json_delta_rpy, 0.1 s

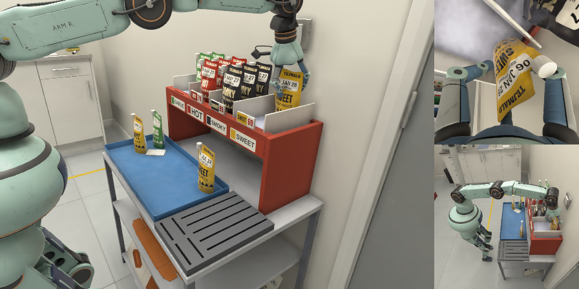R 728 -210 358, 27 3 -96, 96 8 27, 54, tips 0 -34 146, 30 19 146, -30 17 147. Base. Camera 57 -773 571, 52 73 -44, 82 -58 2

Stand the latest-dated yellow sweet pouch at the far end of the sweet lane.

{"arm": {"grip": 0.37, "index": {"index_x": -0.2, "index_y": -0.9, "index_z": 0.0}}}
